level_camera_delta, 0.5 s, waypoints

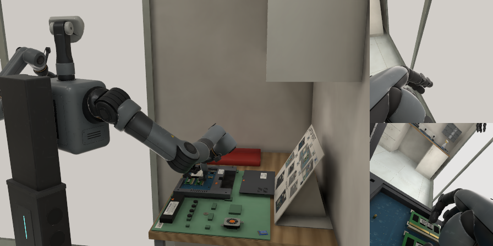R 24 633 1608, -20 98 8, -91 -21 37, 18, tips 17 21 111, 26 69 109, 6 44 75, -13 40 66. L -630 254 1917, 64 63 45, 76 -43 -49, 96, tips 17 13 122, 29 -106 123, 6 -107 125, -18 -107 121. Base. Camera 666, -1 23 97, 100 3 0

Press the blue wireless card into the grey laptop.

R502492496500500500502t500500497i500503500m500500500r500500499 L500499500 B500500499
